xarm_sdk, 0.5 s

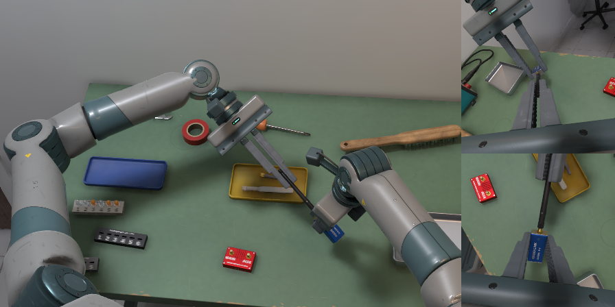R 594 242 100, -4 30 -95, 99 14 0, 27. L 580 338 147, 13 -86 -50, -93 7 -36, 6. Camera 56 -318 1395, 31 50 -81, 79 -61 -8
right.set_servo_cartesian([593.6, 242.1, 100.2, 179.7, -17.7, 97.9])
right.set_gripper_position(178)
left.set_servo_cartesian([579.9, 338.4, 147.1, -144.3, -52.2, -123.8])
left.set_gripper_position(41)

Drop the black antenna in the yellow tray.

right.set_servo_cartesian([593.2, 242.2, 100.8, 179.8, -18.0, 97.9])
right.set_gripper_position(114)
left.set_servo_cartesian([579.7, 340.8, 148.3, -229.4, -40.8, -20.6])
left.set_gripper_position(1)
